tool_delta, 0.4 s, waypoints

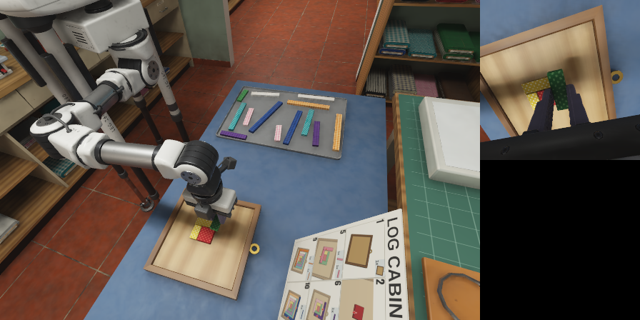R -107 552 274, 0 100 0, 94 0 -35, 20. Base. Camera 638, -7 77 64, 100 9 0

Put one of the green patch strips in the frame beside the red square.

R479500507500500493480
